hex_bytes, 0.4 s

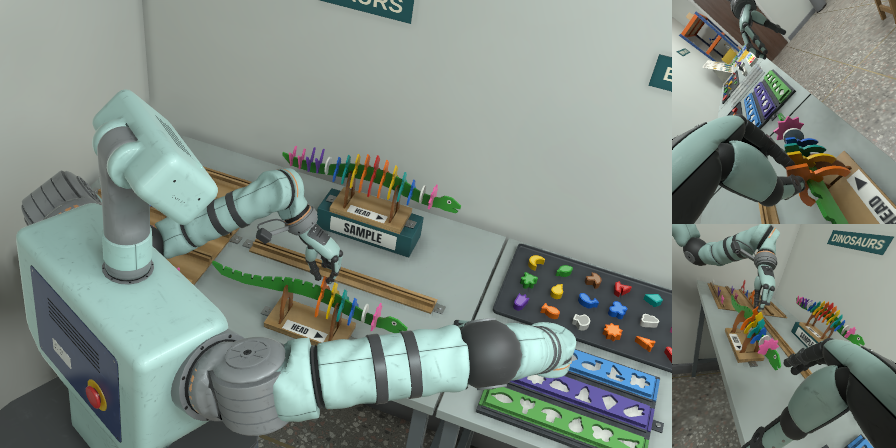R 292 1182 1042, -45 89 2, -29 -17 94, 81, tips 13 -10 103, 18 89 104, 3 90 105. L 61 1208 1258, 4 100 -2, -93 4 36, 3, tips 13 -28 104, 13 -50 105, 5 -37 56. Base. Camera 1354, 5 65 76, 100 -7 0

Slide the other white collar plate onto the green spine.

80080080080080080000080080080080080080080080080080580175B800800800F298008008008058178058017F582C800800800
